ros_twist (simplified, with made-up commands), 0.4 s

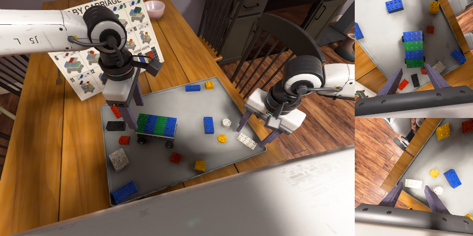R 315 -313 810, 0 0 -100, 84 55 0, 72. L 446 37 877, 0 0 -100, -94 33 0, 76. Base. Head -14 57. Camera 138 -17 1291, 53 -13 -84, -24 -97 0

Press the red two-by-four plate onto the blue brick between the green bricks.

right_twist: {linear: {x: 0.000, y: 0.000, z: 0.000}, angular: {x: 0.00, y: 0.00, z: 0.00}}
right_gripper: {position: 0.072}
left_twist: {linear: {x: 0.103, y: 0.079, z: -0.017}, angular: {x: -0.01, y: 0.00, z: 0.66}}
left_gripper: {position: 0.076}
cmd_vel: {linear: {x: 0.000, y: 0.000}, angular: {z: 0.000}}
head: {pan: 0.00, tilt: 0.00}
